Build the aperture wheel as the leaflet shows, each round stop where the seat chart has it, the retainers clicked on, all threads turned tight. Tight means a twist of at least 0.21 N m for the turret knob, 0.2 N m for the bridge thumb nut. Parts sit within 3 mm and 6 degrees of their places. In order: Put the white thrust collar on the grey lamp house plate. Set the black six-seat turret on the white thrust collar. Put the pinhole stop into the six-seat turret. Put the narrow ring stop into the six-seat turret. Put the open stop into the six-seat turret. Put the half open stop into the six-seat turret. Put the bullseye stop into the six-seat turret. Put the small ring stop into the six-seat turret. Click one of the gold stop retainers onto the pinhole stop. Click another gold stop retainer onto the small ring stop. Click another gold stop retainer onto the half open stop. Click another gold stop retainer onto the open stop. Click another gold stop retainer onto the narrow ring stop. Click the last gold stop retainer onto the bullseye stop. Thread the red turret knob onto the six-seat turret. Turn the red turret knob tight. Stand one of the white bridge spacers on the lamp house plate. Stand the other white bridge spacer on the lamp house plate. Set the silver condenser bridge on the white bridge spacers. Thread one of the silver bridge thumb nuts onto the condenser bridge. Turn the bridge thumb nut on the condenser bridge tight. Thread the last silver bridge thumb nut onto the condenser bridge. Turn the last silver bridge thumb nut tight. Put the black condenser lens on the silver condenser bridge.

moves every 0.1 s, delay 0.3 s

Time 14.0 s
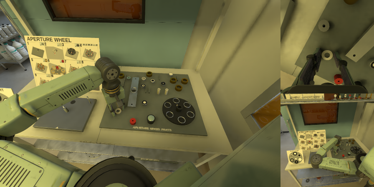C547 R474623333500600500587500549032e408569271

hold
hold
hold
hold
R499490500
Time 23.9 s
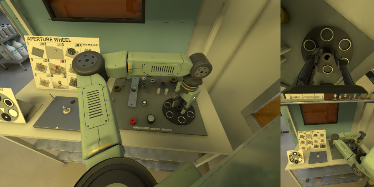C547 R553620335499600500549500413040e463559328

hold
hold
hold
hold
hold
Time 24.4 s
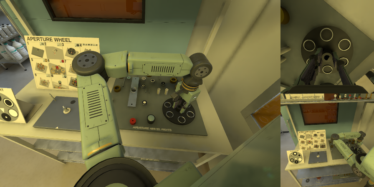C547 R553620335499600500549500413028e463559328

hold
R500496500
R499492500
R499487500
R497483500
R494480500
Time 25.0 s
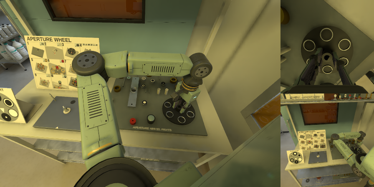C547 R553620335499600500549500413028e463558328

R490480499
R485483499
R480487500
R477491500500499500500
R474493499500497500500
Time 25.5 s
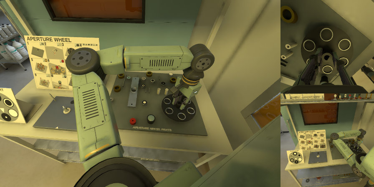C547 R549611335500600500549500413028e458554325

R473496499500495500500
R472496500500493500500
R472497499499491500500
R472497499499489501500
R472497499500486501500
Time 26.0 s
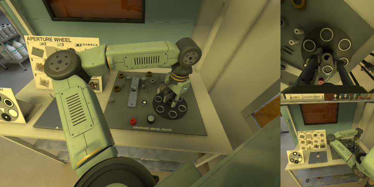C547 R536607335500600501553500415028e445554317

R473496500500483500500
R472496500500482500500
R472497500500482500500
R472497499500481500500e481494476
R472496499500481500500e482493475
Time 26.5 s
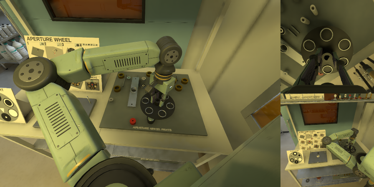C547 R520606334500600500573500432028e433554307

R472496499500481501500
R473496500500481501500
R472497500500481500500
R472497499500482500500
R473497499500481500500
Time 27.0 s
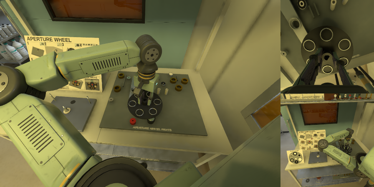C547 R505605334500600500592500462028e423551294

R473496499500481500500
R472496499500482501500
R472496500500481501500
R473496500500481500500
R473497499500481500500
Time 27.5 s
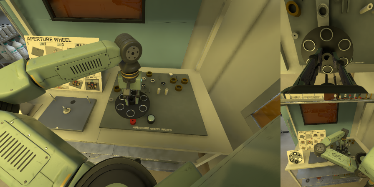C547 R490604333500600500600500497028e416551280

R472497499500482500500e494495476
R473496500500482500500
R473496500500481500500
R472497499500481500500
R472497499500482501500
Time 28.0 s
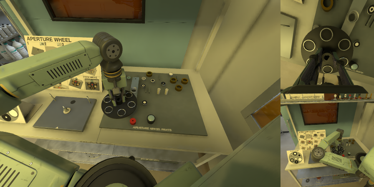C547 R475602333500600500595500532028e412549267

R472496499500481501500
R473496500500481500500
R472496500500481500500
R472497499500481500500
R473496499500482500500
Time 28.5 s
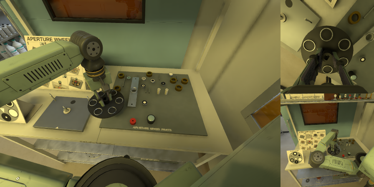C547 R460601333500600500577500563028e411548256

R473496499500482501500
R472497499500481501500
R473497500500481500500e502494487
R472496500500481500500e502494488
R472496499500481500500e500500491
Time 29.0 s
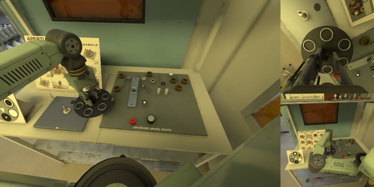C547 R445600332499600500550500586028e411547249

R473496499501481501500e496511495
R472497499500481501500e496511495
R472497500500482500500e499503495
R473497499500482500500
R474496499500481501500
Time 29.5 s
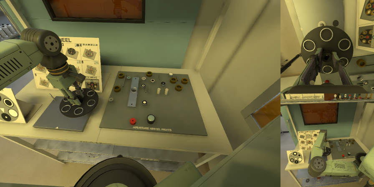C547 R430598332499600500516500599028e410548244

R476498499500482500500
R477500500501483500500
R481502500501485500500
R485505499500487501500
R490507500500489501500
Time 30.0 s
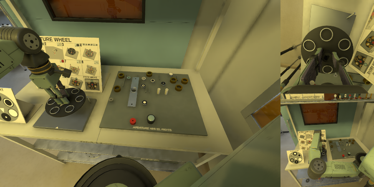C547 R415598332500600500482500598028e410548242

R493507500500492500500
R496506500500495500500
R499504500500497500500
R500502500500498500500
hold
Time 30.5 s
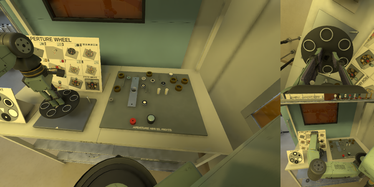C547 R409602332500600500462500592028e410548241

hold
hold
R501505500
R500513501
R500515501
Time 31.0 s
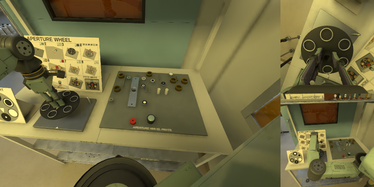C547 R409603332500600500460500591028e410549241

R500512500
R501509500
R500507500
hold
R500500500
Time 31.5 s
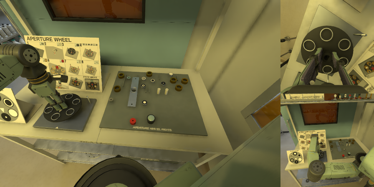C547 R409610332500600500460500591028e409552242

hold
hold
R500505500
R500511500
R500512500
R501509500
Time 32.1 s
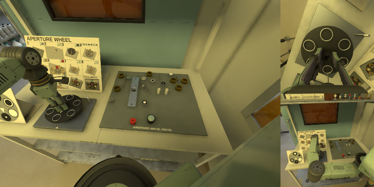C547 R408612332499600500460500591028e408553242

R501505500
hold
hold
hold
R500500500500501500511
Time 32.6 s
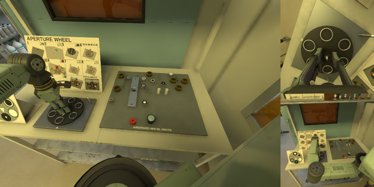C547 R409617332499600500460500591028e408555241

hold
hold
hold
R500500500
hold
R500494500
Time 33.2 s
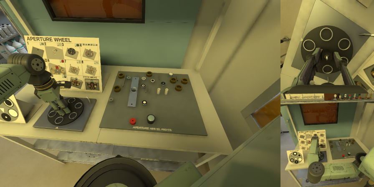C547 R409617332499600500460500592039e408555241

R500484500
R501473500
R503463501
R510461504
R522470509
R535485514500500499503
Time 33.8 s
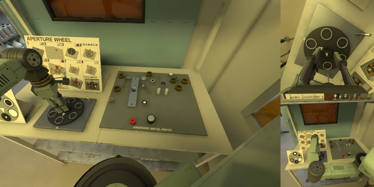C547 R409608332499600500460500592039e409550242

R545497518500501500500e499504524
R550504519500503500500e498509529
R551506520500503500500
R552506521500504500500
R552506521500504499500
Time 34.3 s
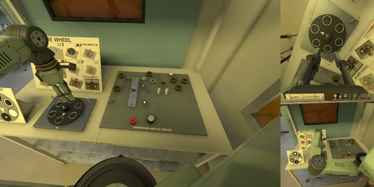C547 R426598339499600500461499592042e410548252

R551507520500504499500
R550506520500504500500
R550506520500505500500e509512542
R552506520500505499500e511516544
R552507521501504499500e516508542
